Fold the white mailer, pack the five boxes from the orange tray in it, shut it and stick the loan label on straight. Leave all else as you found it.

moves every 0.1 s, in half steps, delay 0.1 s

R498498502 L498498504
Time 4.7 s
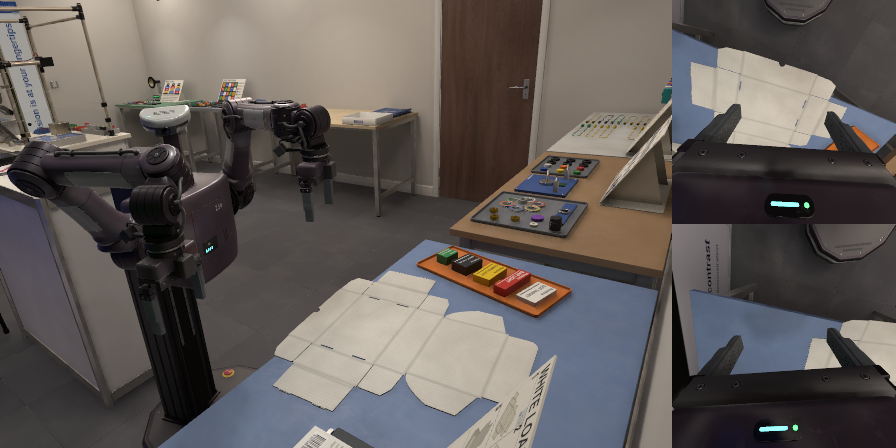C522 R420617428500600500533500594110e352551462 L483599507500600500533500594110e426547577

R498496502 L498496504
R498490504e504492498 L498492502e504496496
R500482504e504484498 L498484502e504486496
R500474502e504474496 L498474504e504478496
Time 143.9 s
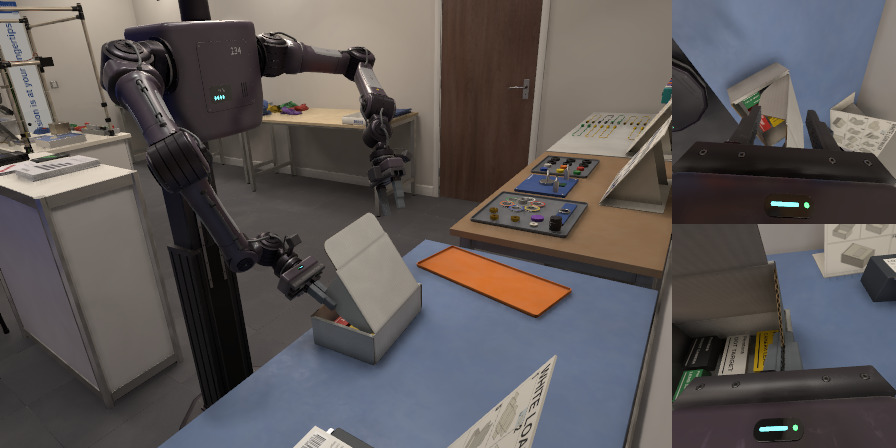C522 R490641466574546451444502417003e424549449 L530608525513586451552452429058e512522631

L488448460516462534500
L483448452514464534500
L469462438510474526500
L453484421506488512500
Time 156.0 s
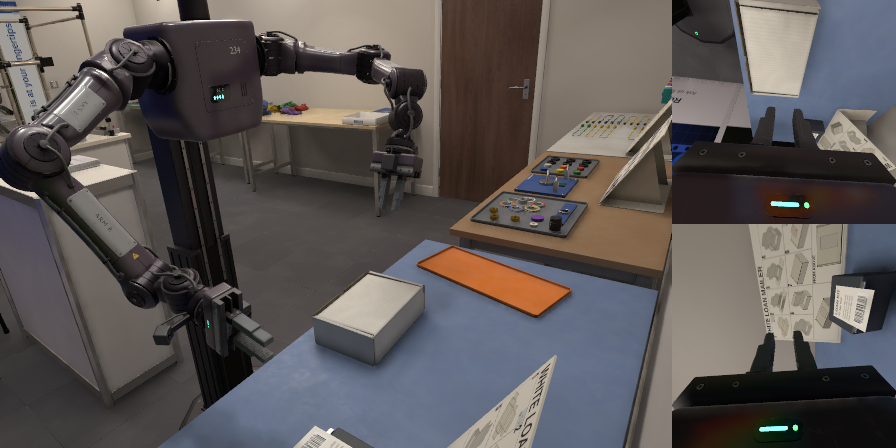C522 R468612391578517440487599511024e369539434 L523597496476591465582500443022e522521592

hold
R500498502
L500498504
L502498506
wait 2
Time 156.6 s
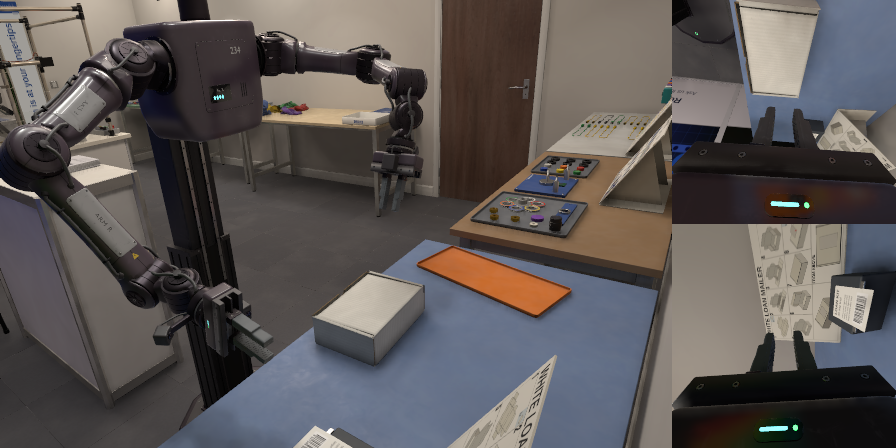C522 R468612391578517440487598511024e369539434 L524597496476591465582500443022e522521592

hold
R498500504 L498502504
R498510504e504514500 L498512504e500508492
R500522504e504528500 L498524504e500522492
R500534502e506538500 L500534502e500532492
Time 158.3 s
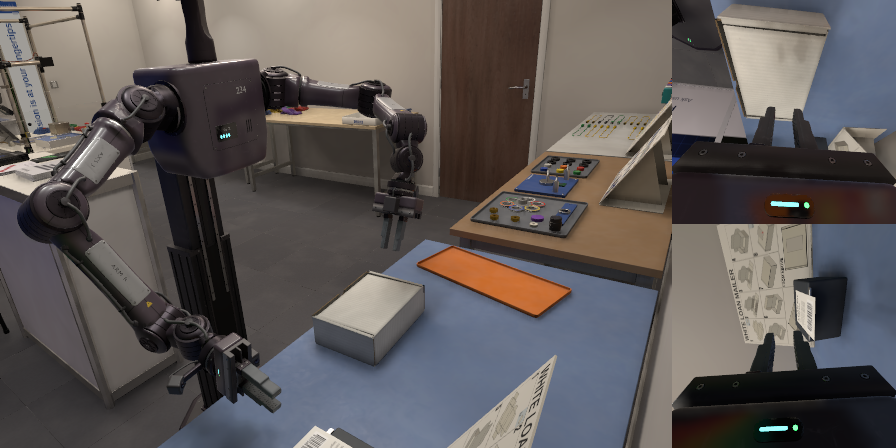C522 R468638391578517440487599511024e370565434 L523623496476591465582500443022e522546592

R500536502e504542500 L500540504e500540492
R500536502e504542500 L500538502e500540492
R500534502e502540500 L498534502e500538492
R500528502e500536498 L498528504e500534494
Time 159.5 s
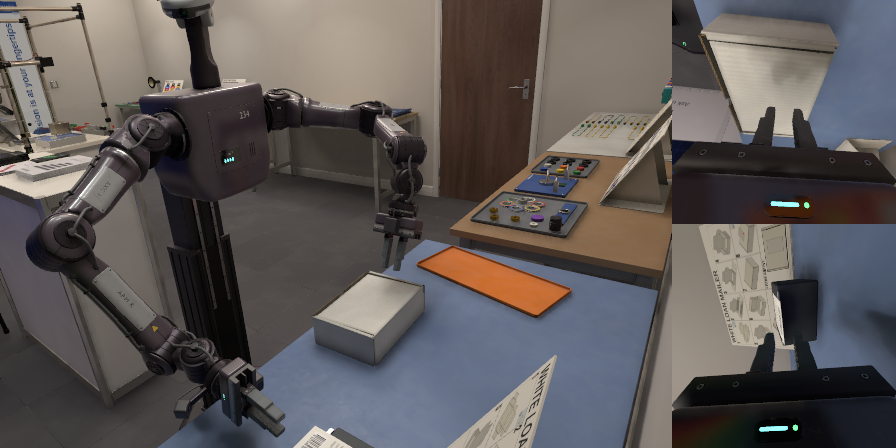C522 R468650391578517440487598511024e369578434 L524636496476591465582500443022e522560592

R538498472
R536498472
R532498476
R524498482
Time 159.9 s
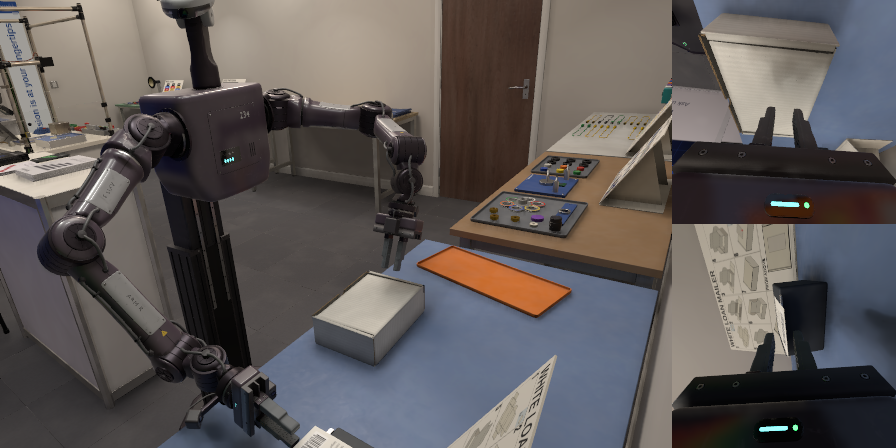C522 R475651385578517440487599511024e374580434 L524636496476591465582500443022e522560592

R514496492
hold
hold
R498498502500500500485
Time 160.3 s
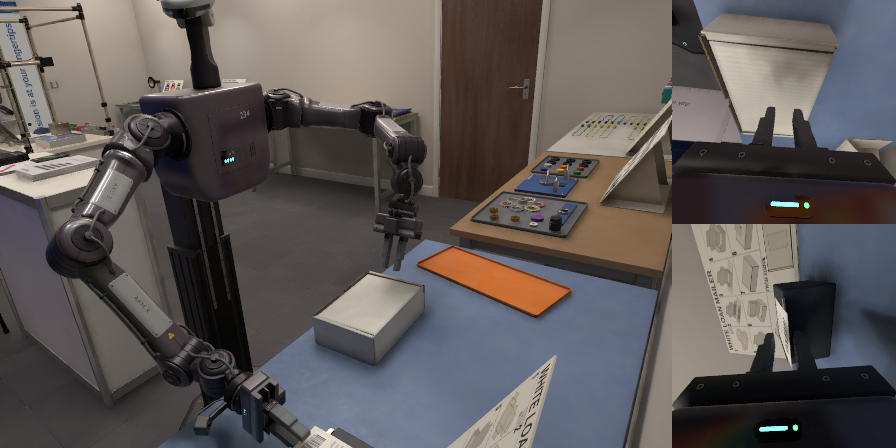C522 R479651382578517440487599511024e377581434 L523636496476591465582500443022e522560592

hold
hold
R500498504
R500498504498498500493
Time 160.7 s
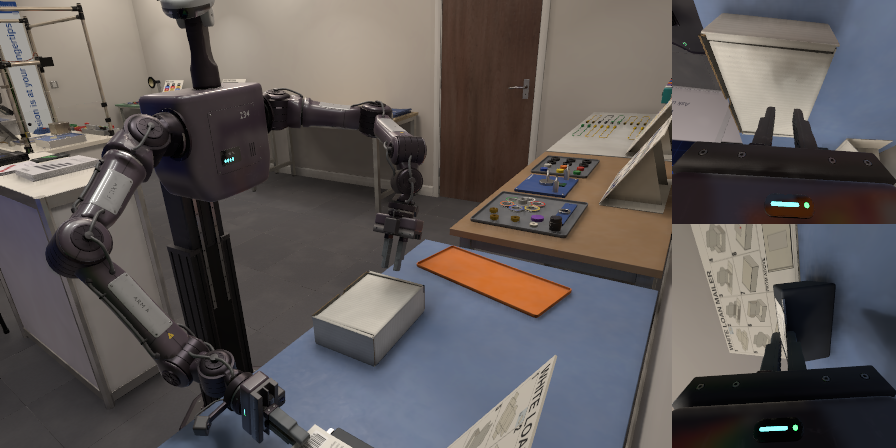C522 R479651382578517440487598511008e377581434 L523636496476591465582500443022e522560592

hold
R500498504500500500500
hold
hold
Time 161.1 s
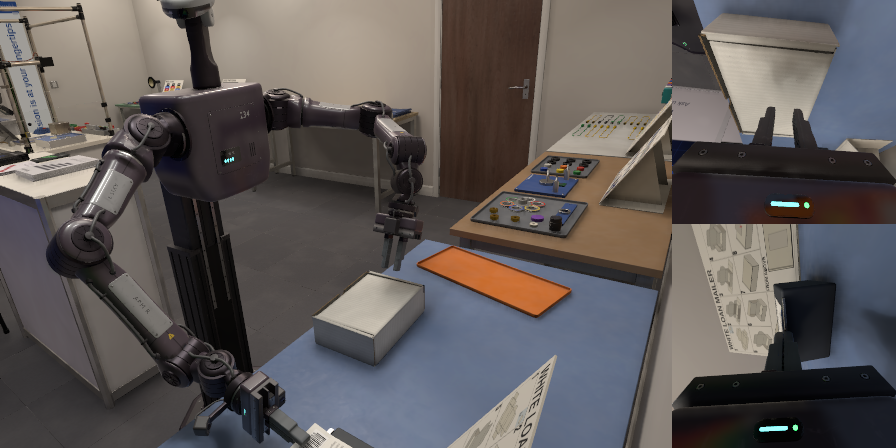C522 R479651382578517440487599510000e377581434 L523636496476591465582500443022e522560592

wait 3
R500498504
hold
hold
R496496508
R492494512
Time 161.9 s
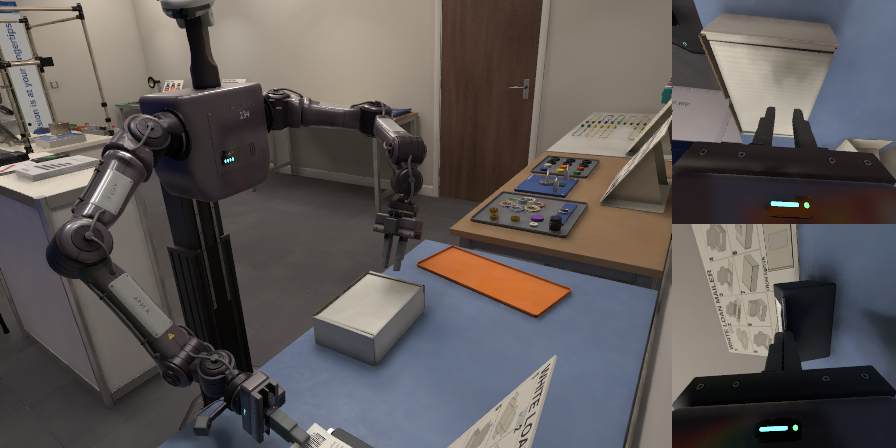C522 R479651382578517440487599510000e377581434 L523636496476591465582500443022e522560592

R482490520
R472478520
R466450526
R464424532
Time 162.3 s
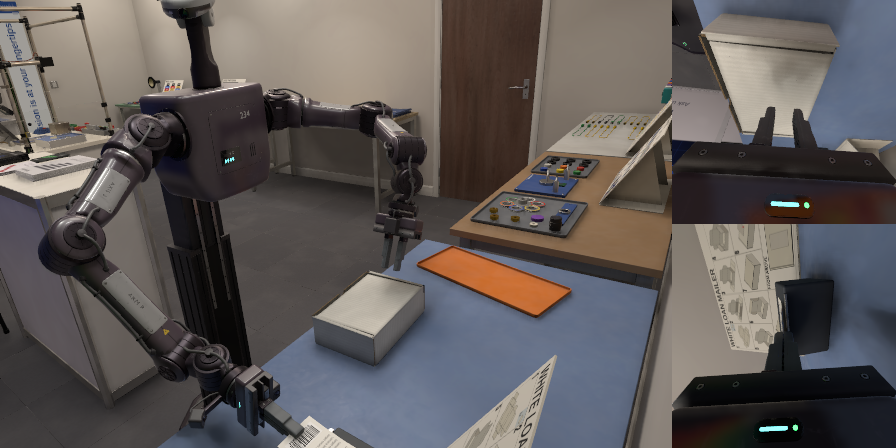C522 R476649385578517440487599511000e373579433 L523636496476591465582500443022e522560592

R477416544
R495422558
R511440574
R521458588500500502500e504494496
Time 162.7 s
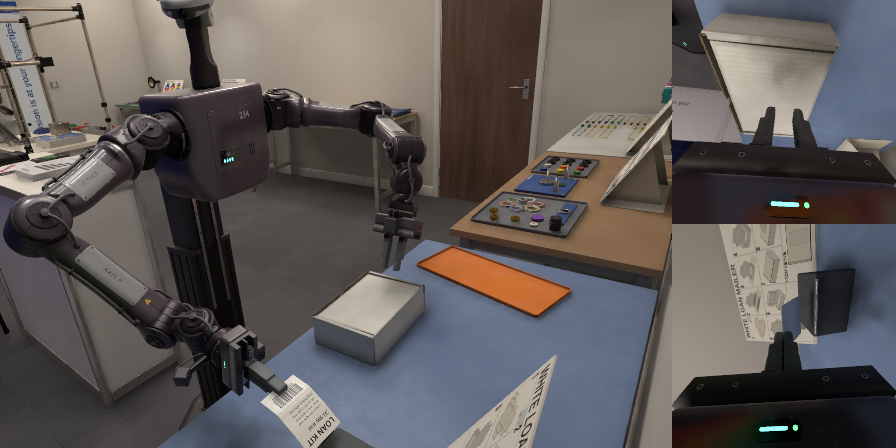C522 R471632395578517440486598511000e362568432 L523636496476591465582500443022e522560592

R525470596
R525474596500498502500
R523480598502498504500
R525484598502498506500
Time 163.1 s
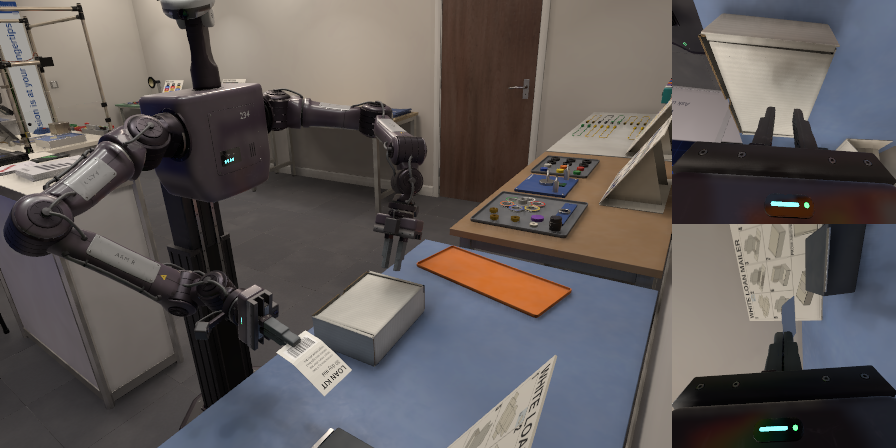C522 R476625415578519440484598511000e363569432 L524636496476591465582500443022e522560592

R527488600504498512500
R529494600504498514500e556542503
R531506598504496514500
R535514596504496510500
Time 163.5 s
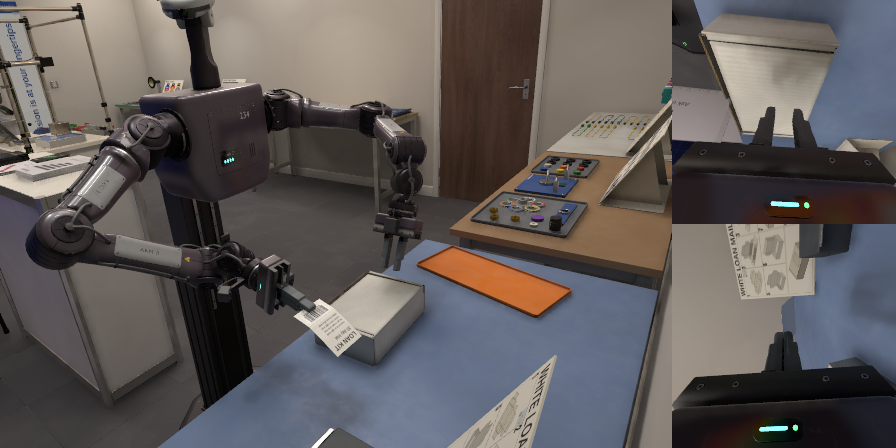C522 R481623436577528442476596514000e372577433 L523636496476591465582500443022e522560592

R535518596502498506500
R535520596498498500500e559596561
R533520596496496496500e535604584
R531520594496498492500e521598598 L498498502
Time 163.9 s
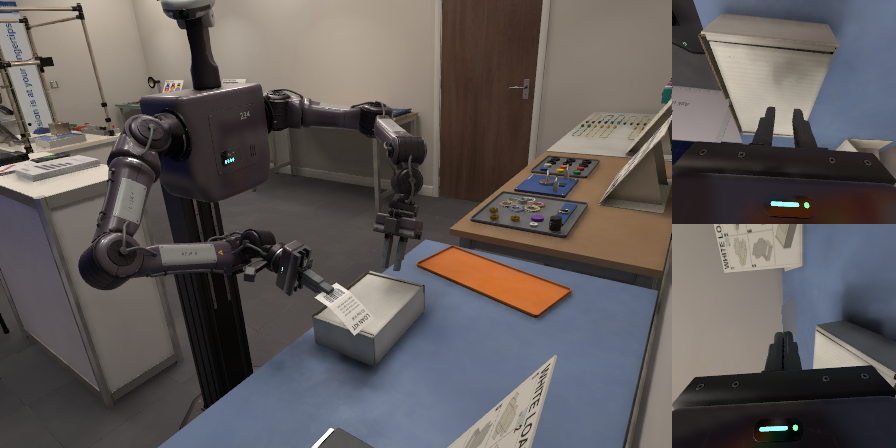C522 R490627458577532445471595514000e387595441 L524636496476591465582500443022e522560592

R531520592496498490500e515584606
R531524592496498488500e509572610
R531528590494498484500e503560612
R529530586492498482500e499546612 L494498496502500500500
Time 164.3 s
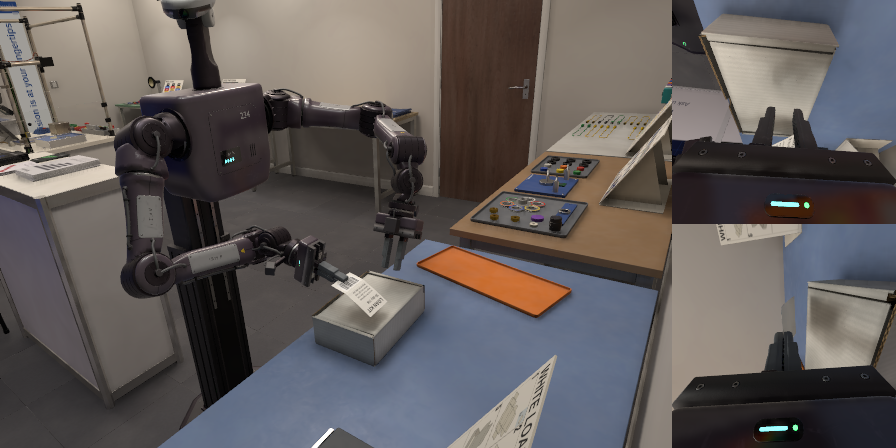C522 R497632478580525445477597511000e390614465 L524636496476591465582500443022e522560592

R521532566492498480500e493532594 L474496470506498492500
R511532544492498482500e491518570 L459496448510496486500
R504520520496498488500e496508538 L468496460508498488500
L488496484
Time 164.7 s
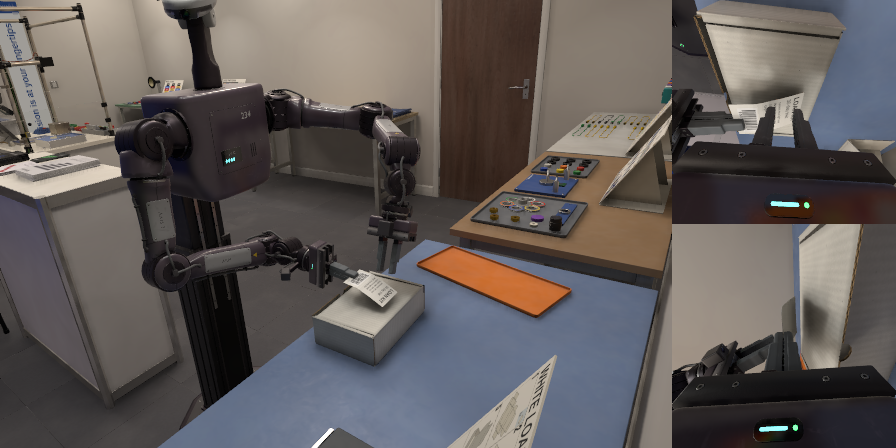C522 R503639493583511445491599505000e389622486 L519635491481593468583498444022e522559584

hold
hold
R498498502
hold
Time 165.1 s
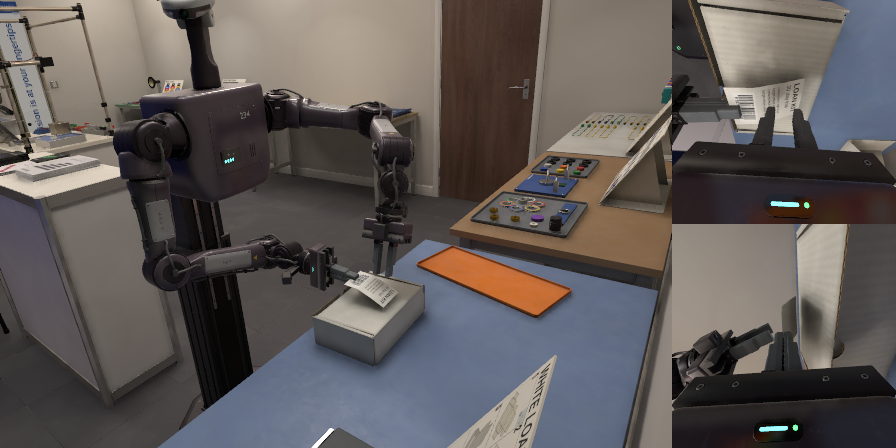C522 R503640494583509445493600505000e389622487 L518635489483594470583497445022e521559582

R496498498 L494498498
R496500496
R496500496 L496500498
hold
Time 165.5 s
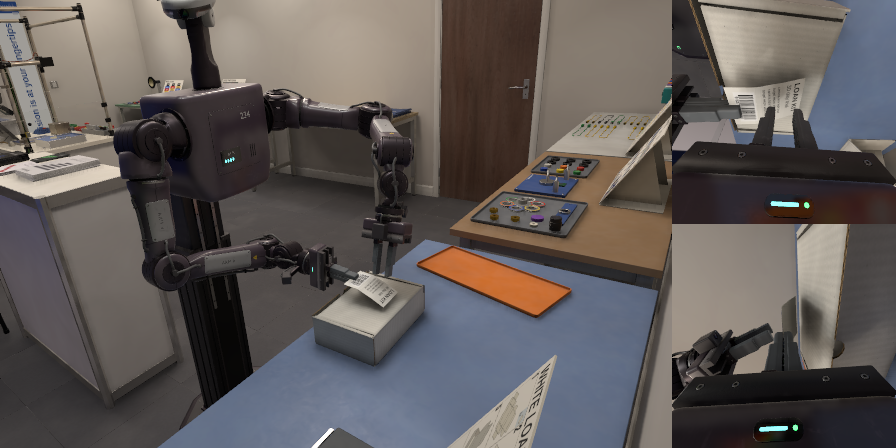C522 R503640494583509445493600505000e388622487 L518635488483594470583497444022e521559582

hold
hold
R498512500500500502500e494502512
R498524500502500504500e488504522 L496500500
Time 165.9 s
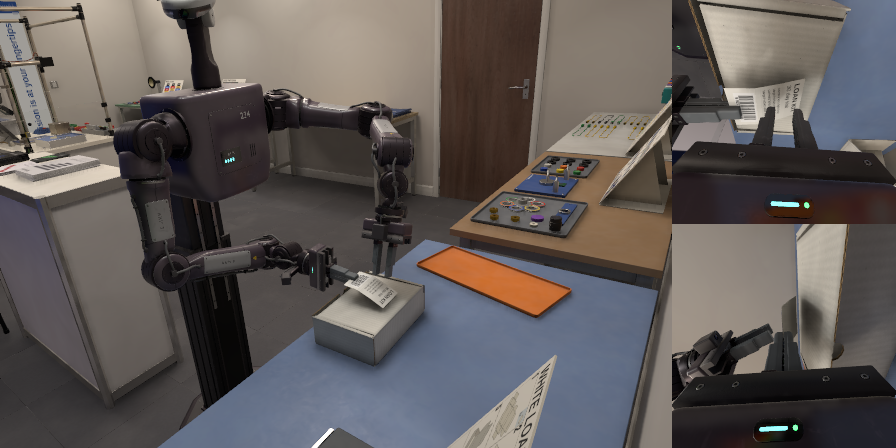C522 R503640493583509445493600505000e388622487 L518635488483594470583497444022e521559582

R496528502504500504500e492504518 L492510492506500496500
R498524502504500506500 L486524482512500492500
R496520500504500506500 L484530476514498490500
R496516498504500506500 L486532478512498492500
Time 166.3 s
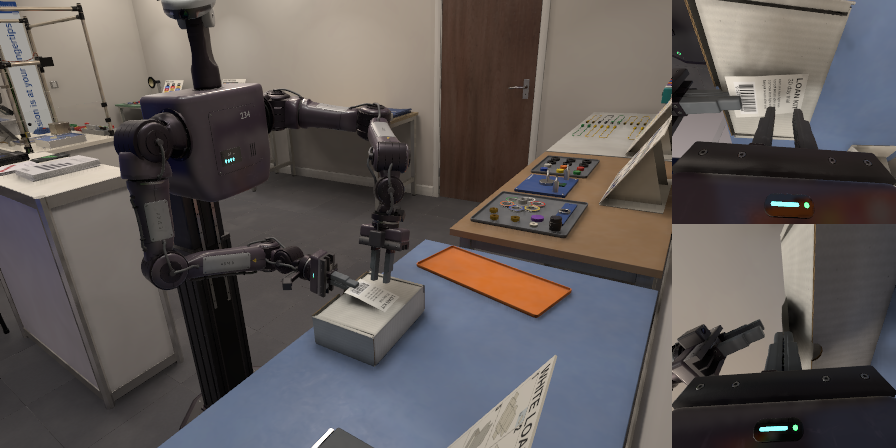C522 R503646494583514445489599507000e386623490 L516639486487596475583497444022e520559576

R496510500 L490534488508500494500
R498504502502500502500 L494532494504500496500
L496526500502500498500
R498498502 L498520502
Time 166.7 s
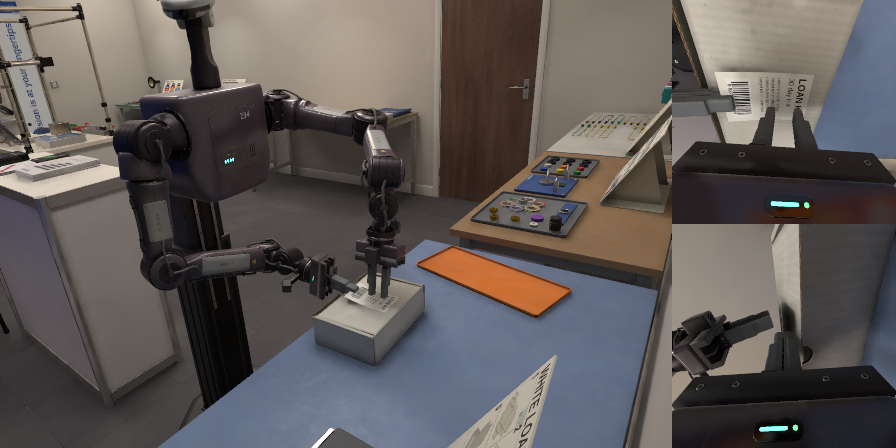C522 R502649493582517446486599510000e386623490 L515647482491598481583497445022e517561568

L498516502
L498510500
L498506500
L498508500
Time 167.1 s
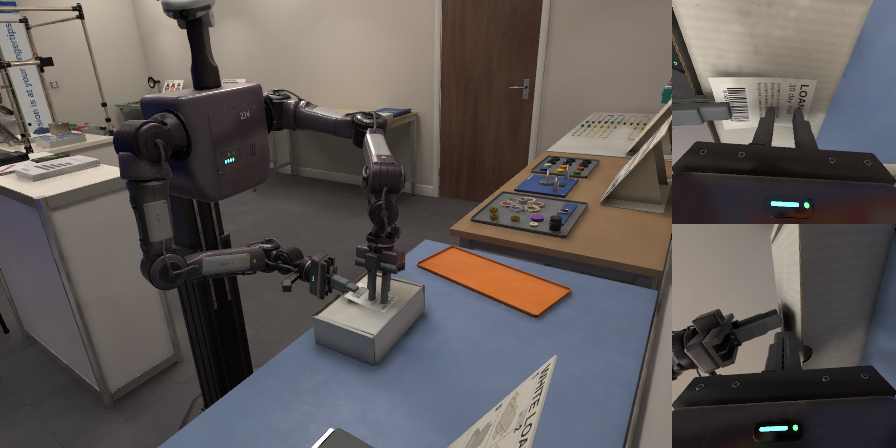C522 R502649494582517446486599510000e386623490 L514650483490598481583497445022e516563567

L498508500
L498510500
hold
hold
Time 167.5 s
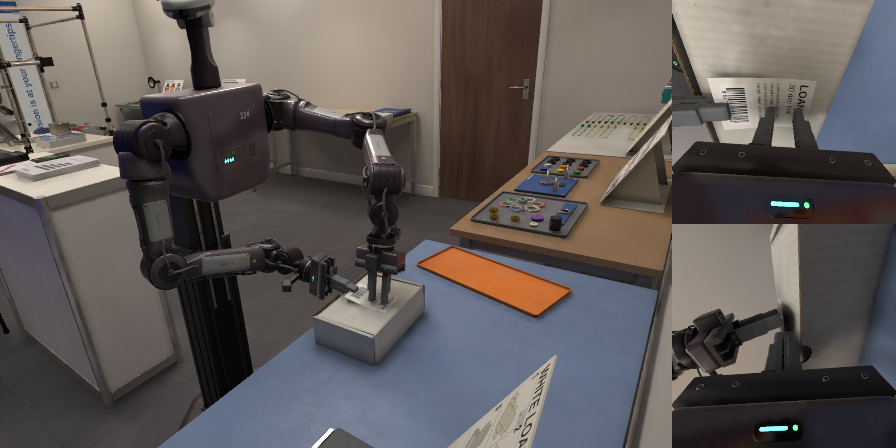C522 R502649494582518446485598510000e386623490 L514650483490598481583498445023e516563567

R498494500500500500514
R498492500500500500508
R498492502498500498500
R494492504
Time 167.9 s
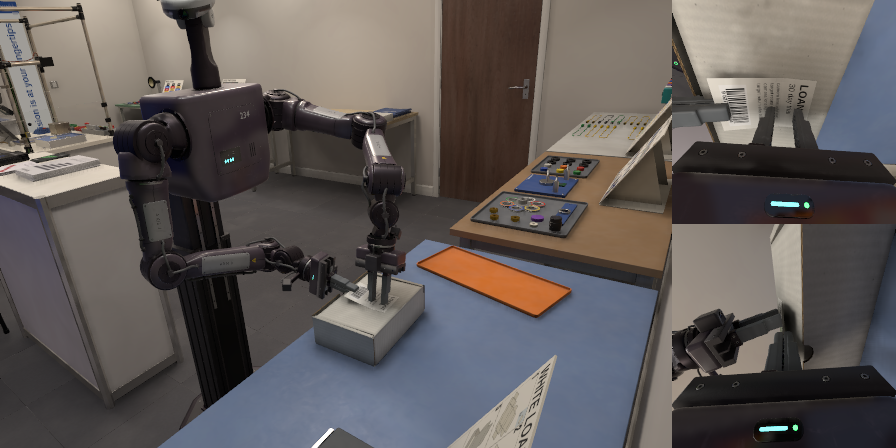C522 R502648494582518446484598510000e386623490 L514650483490598481583498445023e516563566

R470482520e476500514
R442472531500500500524e448500525
R432468517e432496519
R434470487e432490495
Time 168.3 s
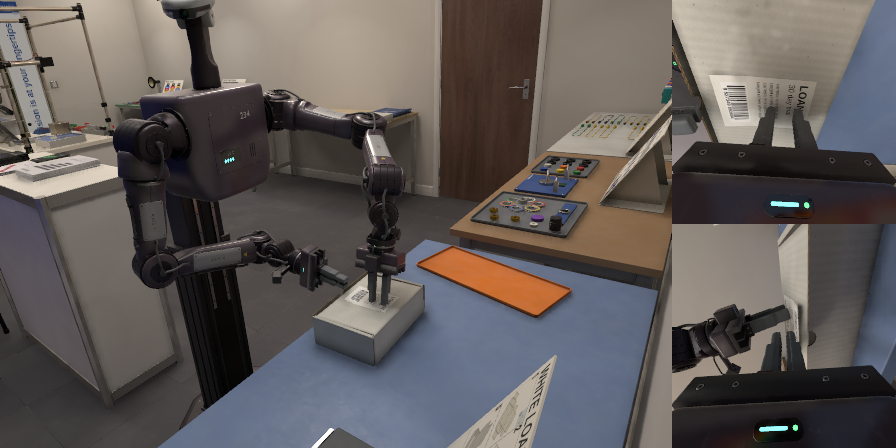C522 R494644498582518446485598510007e379623493 L515651483491598481583497445022e516563567

R436478459
R439488443
R439490437
R443490441
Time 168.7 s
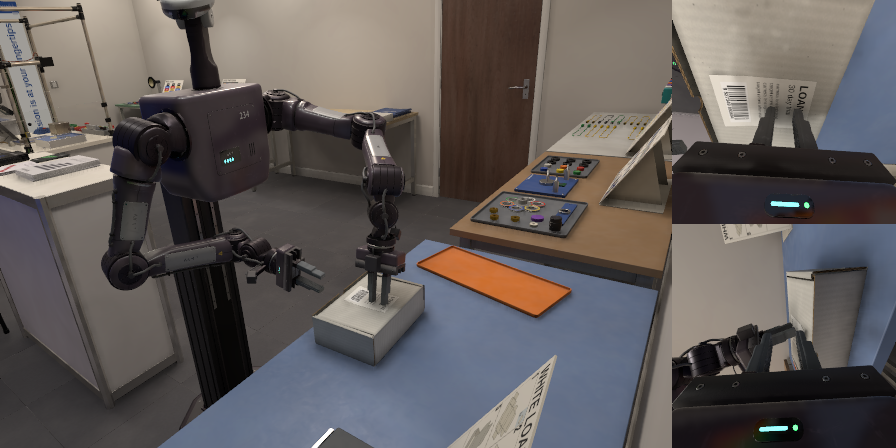C522 R480639489582518446485598510031e364619487 L515651483491598481583497445022e516563567

R464494466
hold
hold
hold
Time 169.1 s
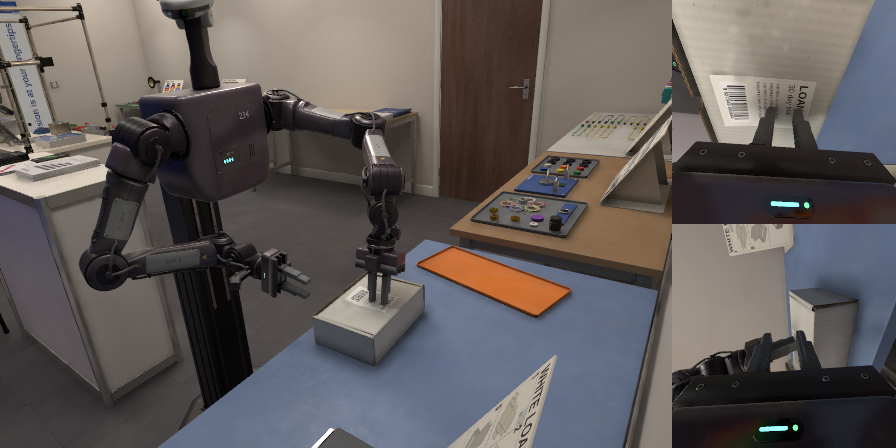C522 R474638482582518446485598510031e357614479 L515651483491598481583497445022e516563567

hold
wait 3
R500500502
hold
R500500500
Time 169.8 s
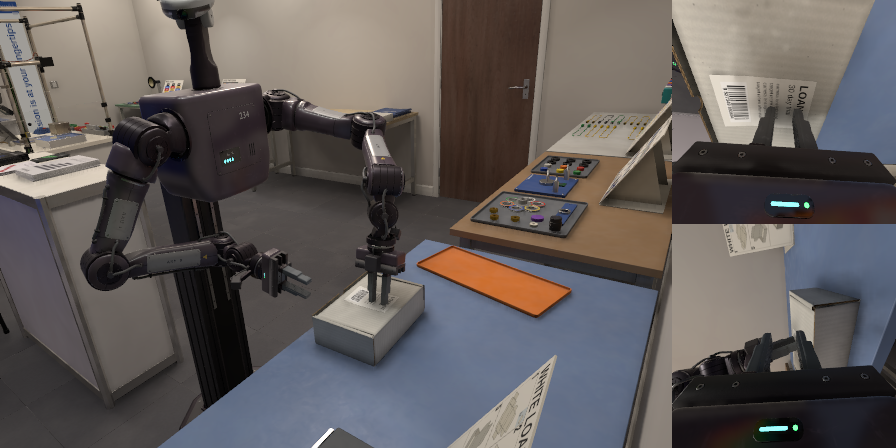C522 R474638483582518446485598509031e357614479 L515651483491598481583497445022e516563567

hold
L492496504500500500506
L486480508
L476470516
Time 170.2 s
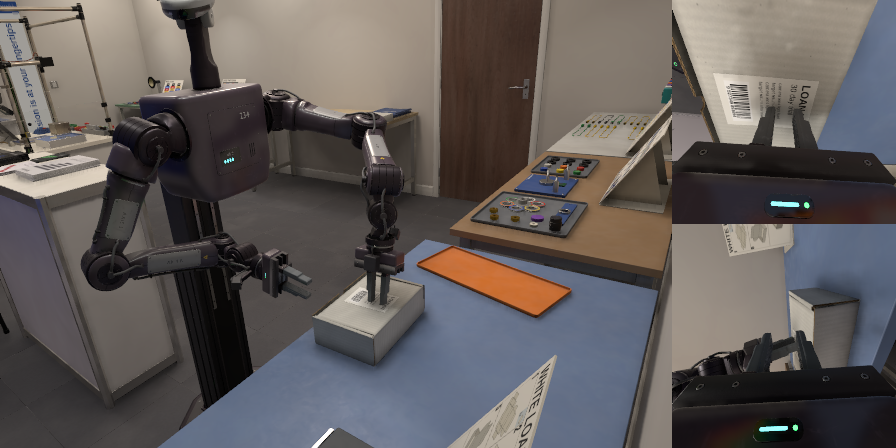C522 R474639482582518446485598510031e357614479 L514650483491598481583498445022e516563567

L466480526
L464500526e506502520
L474516520e502504510
L486518512
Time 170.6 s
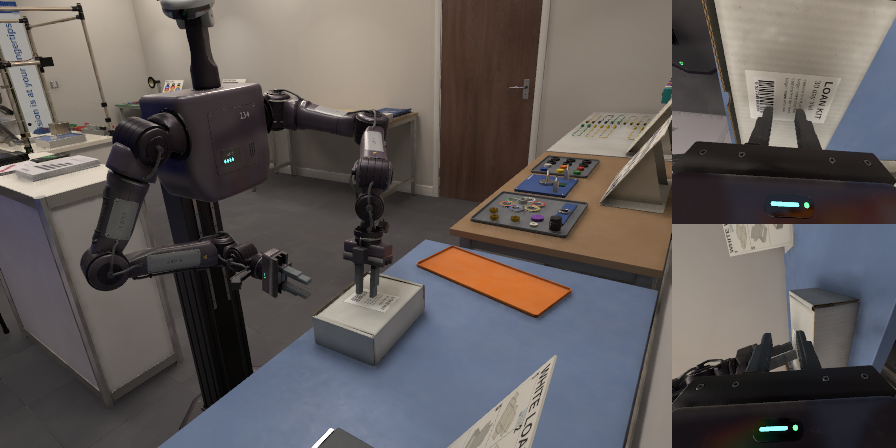C522 R474638482582517446485598509031e357614479 L507648487491598481583497445028e518563572

L492514504
L496510502
L498506502
L500506502
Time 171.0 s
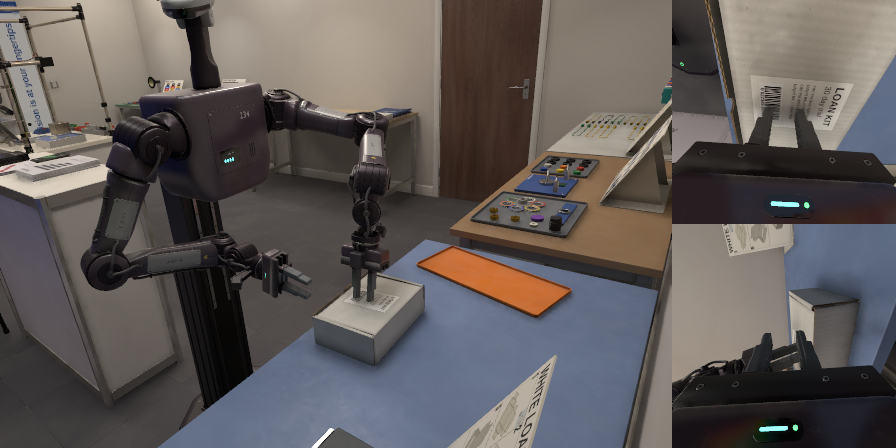C522 R474639482582518446485598510031e357614479 L506651488491598481583497445028e518564572

L498508502
L500510502
hold
hold
L500472504500500500512
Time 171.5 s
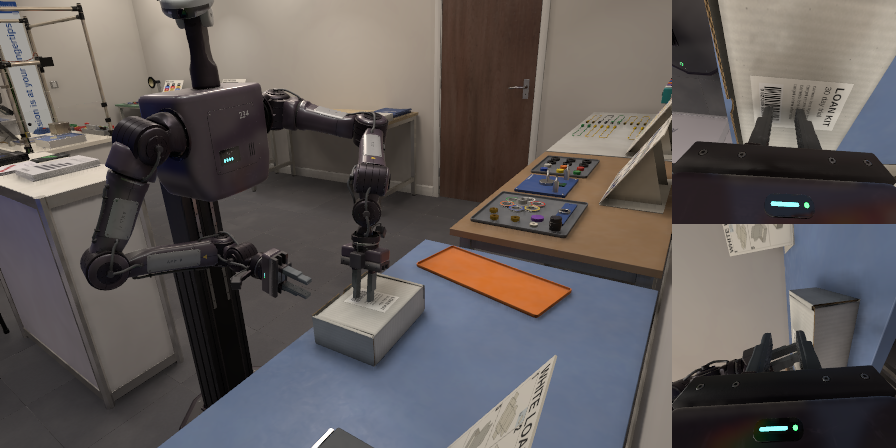C522 R474639483582517446485598509031e357614479 L506651488491598481583497445028e518564572

L504436510500500500532
L516428530496500502500
L527446556496500504500
L537466572496500506500
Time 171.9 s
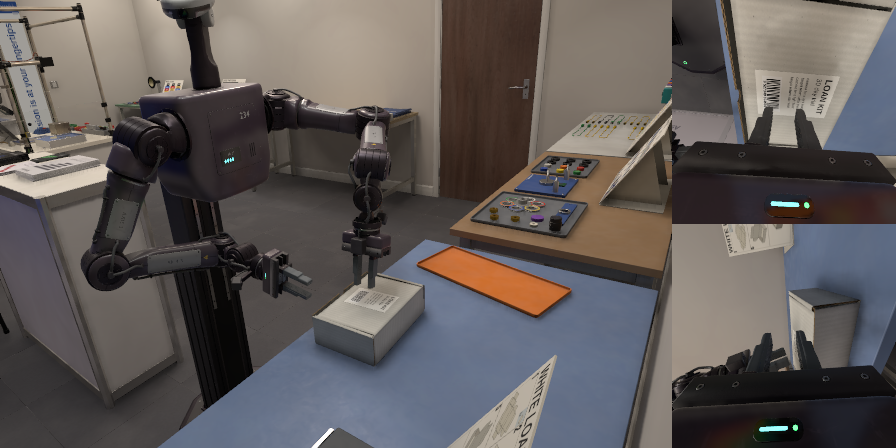C522 R474639482582518446485598510031e357614479 L508641491490597480583497445030e520560577

L541480576494500506500
L543488576494500506500
L543488574496500506500e499488580
L541488574496502506500e495486574
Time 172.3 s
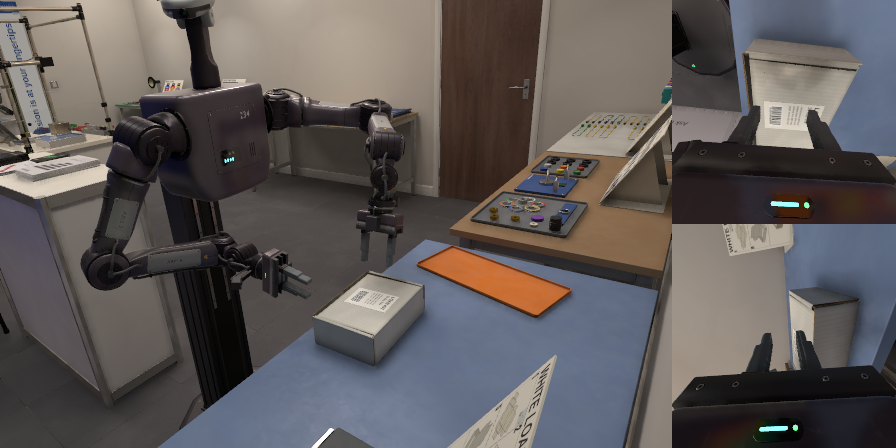C522 R474639483582518446485598509031e357614479 L517636507486596476584498445060e522558597

L541488576496502506500e489488576
L541488576496500506500
L537488570496500504500
L521492544
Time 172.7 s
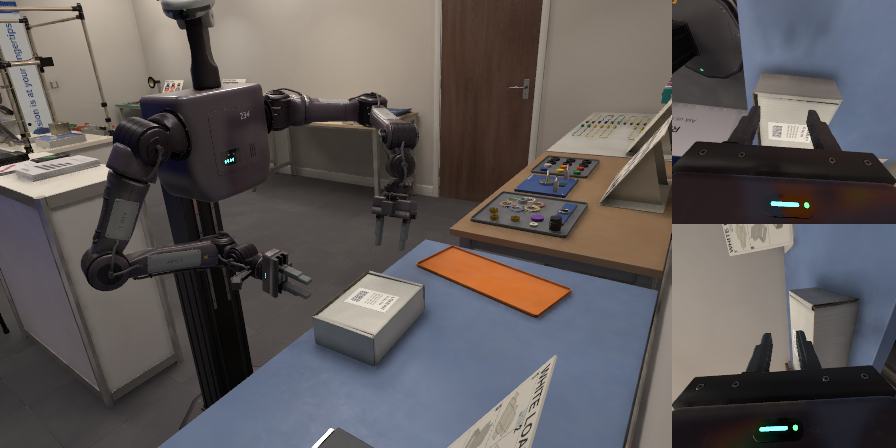C522 R474639482582518446485598509031e357614479 L527633524482594473583500444060e520555613

hold
hold
hold
hold
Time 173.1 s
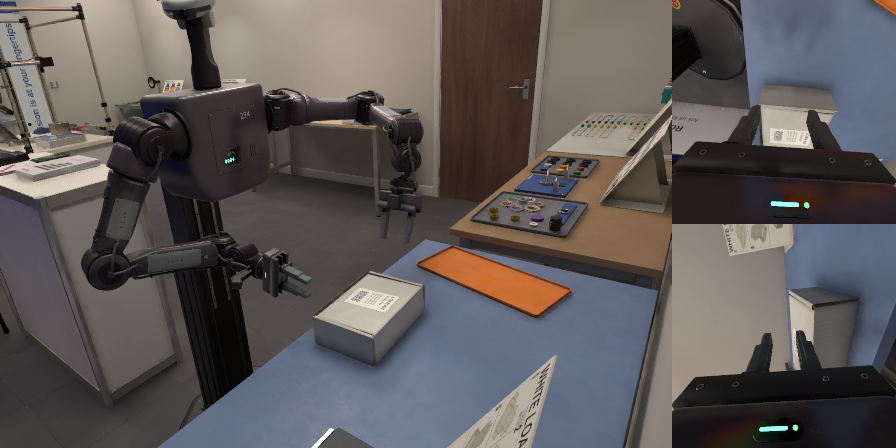C522 R474639483582518446485598509031e357614479 L530632530481594472583500444060e519555618

hold
hold
L498498500
hold
